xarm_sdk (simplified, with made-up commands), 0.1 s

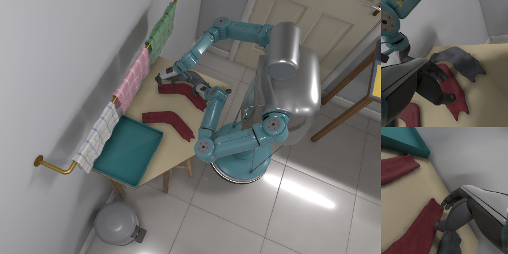R 585 -81 843, 2 0 -100, 98 20 2, 44, tips 15 17 124, 21 76 125, 4 76 125. L 384 -33 843, 1 -1 -100, -75 66 -2, 44, tips 15 -17 124, 21 -76 125, 4 -77 125. Base. Camera 464 761 2213, -3 -41 -91, -99 -14 10
right.set_servo_cartesian([584.7, -80.7, 843.5, 178.7, 0.0, 101.5])
right.set_gripper_position(388)
right.move_thumb(15.1, 17.0, 124.4)
right.move_index(21.2, 75.7, 125.5)
right.move_middle(4.2, 75.8, 125.3)
left.set_servo_cartesian([384.5, -33.4, 843.1, -179.0, -0.2, -131.4])
left.set_gripper_position(392)
left.move_thumb(14.9, -17.2, 124.3)
left.move_index(20.7, -76.3, 125.4)
left.move_middle(3.8, -76.5, 125.0)
base.move(0.0, 0.0, 0.0)

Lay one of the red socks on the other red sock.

right.set_servo_cartesian([586.6, -71.4, 831.4, 178.7, 0.0, 101.5])
right.set_gripper_position(392)
right.move_thumb(15.2, 16.7, 124.3)
right.move_index(21.1, 76.0, 125.8)
right.move_middle(4.2, 75.9, 125.3)
left.set_servo_cartesian([388.5, -24.8, 831.1, -179.1, -0.2, -131.4])
left.set_gripper_position(395)
left.move_thumb(15.0, -16.4, 124.1)
left.move_index(20.8, -76.6, 125.2)
